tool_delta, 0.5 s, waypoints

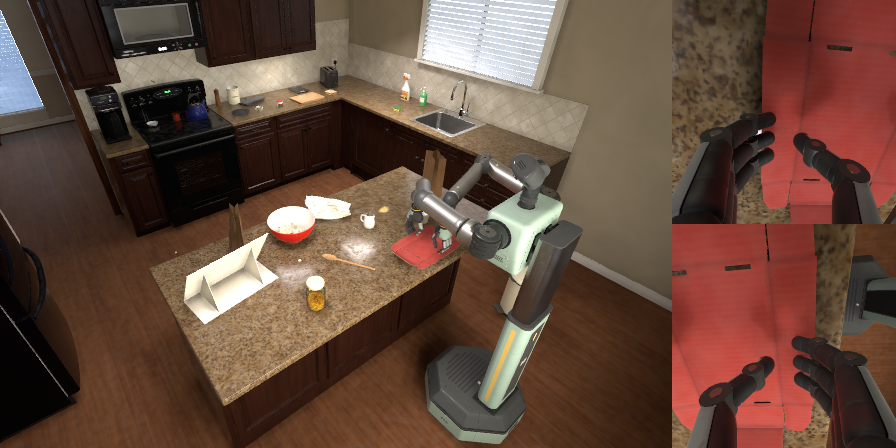R 556 1341 1626, -3 100 4, 64 5 -77, 20, tips 0 -20 145, 23 17 147, 0 17 147, -23 18 146. L 444 1341 1767, 3 100 -3, 63 -4 -77, 20, tips 0 20 145, 23 -18 146, 0 -18 146, -23 -17 146. Base. Camera 2303, 0 59 81, 100 0 0

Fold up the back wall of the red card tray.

R519514497505500500499t500500500i500500500m500500500r500500500 L499470505491499499501t500500500i500500499m500500500r500500500
